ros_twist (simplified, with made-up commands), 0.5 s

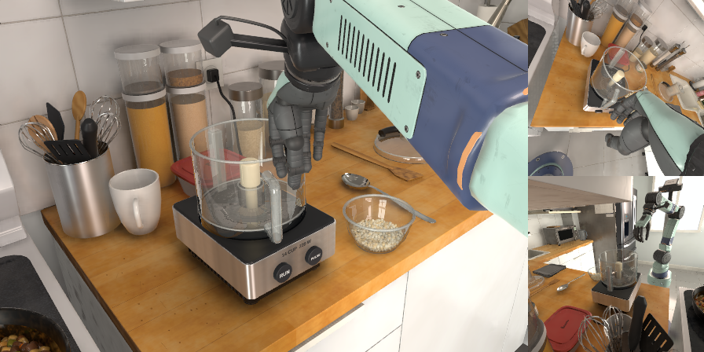R 385 -102 299, -10 8 -99, 88 -46 -13, 27, tips 15 26 124, 21 67 126, 4 67 125, -12 68 122, -28 70 109. Camera -14 236 555, 72 -54 -45, -62 -79 -4

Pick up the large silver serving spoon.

twist: {linear: {x: 0.069, y: -0.214, z: -0.074}, angular: {x: 0.09, y: 0.09, z: -0.49}}
gripper: {position: 0.025}
thumb: {thumb_x: 0.000, thumb_y: 0.000, thumb_z: 0.002}
index: {index_x: 0.000, index_y: 0.004, index_z: 0.003}
middle: {middle_x: 0.000, middle_y: -0.003, middle_z: 0.002}
ring: {ring_x: 0.000, ring_y: 0.000, ring_z: 0.000}
little: {little_x: 0.000, little_y: 0.000, little_z: 0.000}
